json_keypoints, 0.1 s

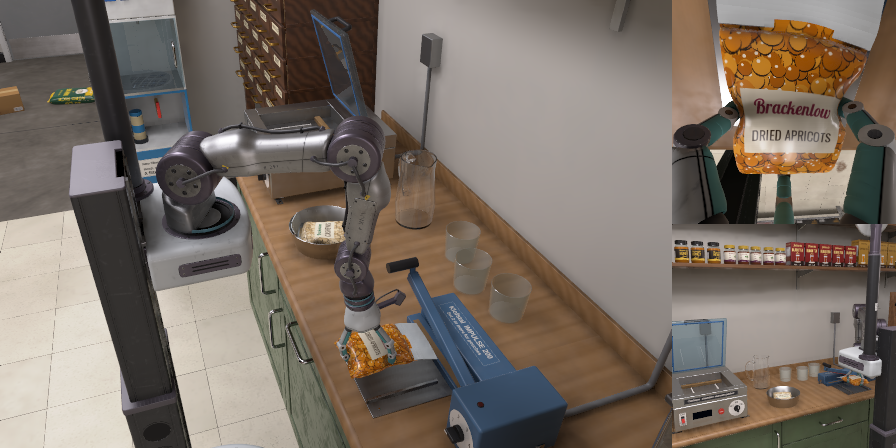R 343 -155 70, 13 -7 -99, -42 -91 1, 85, tips 0 -49 123, 48 28 123, -37 21 123. Camera 0 -934 939, 28 79 -55, 94 -33 0
{"arm": {"points": [327.2, -145.9, 188.2, 365.4, -107.2, 69.1, 320.9, -202.2, 70.2], "thumb": [0.0, -49.2, 123.2], "index": [48.5, 28.0, 122.9], "middle": [-36.7, 21.2, 123.2]}}

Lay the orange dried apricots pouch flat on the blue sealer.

{"arm": {"points": [335.0, -164.8, 184.6, 367.4, -131.9, 64.9, 322.1, -210.5, 65.4], "thumb": [0.0, -45.9, 123.1], "index": [41.1, 23.8, 123.8], "middle": [-32.5, 19.1, 123.2]}}
